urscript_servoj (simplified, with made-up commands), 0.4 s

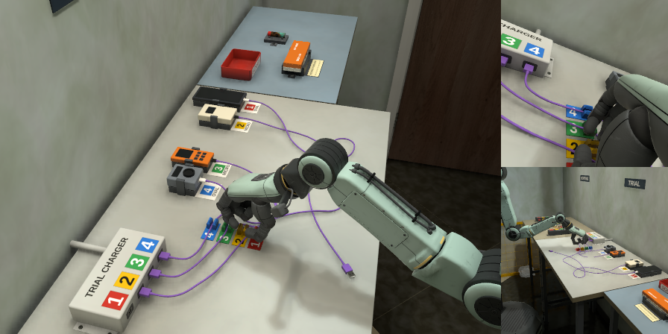R joints -12 5 110 3 -73 7, 602 150 882, 5 14 -99, 99 13 7, 8, tips 22 37 129, 24 75 130, 8 53 89, -13 49 79. Torso joints 675. Base. Camera 84 643 1620, 56 -55 -62, -70 -71 1
servoj([-0.2115, 0.0906, 1.9162, 0.0492, -1.2809, 0.1286])
rq_move(238)
set_thumb([0.022, 0.037, 0.129])
set_index([0.024, 0.075, 0.130])
set_middle([0.008, 0.053, 0.089])
set_ring([-0.013, 0.049, 0.079])
set_torso([0.675])
set_base([0.000, 0.000, 0.0000])

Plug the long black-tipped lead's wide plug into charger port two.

servoj([-0.2127, 0.0896, 1.9088, 0.0518, -1.2725, 0.1218])
set_thumb([0.022, 0.037, 0.128])
set_index([0.024, 0.076, 0.130])
set_ring([-0.013, 0.049, 0.080])
set_base([0.000, 0.000, -0.0002])
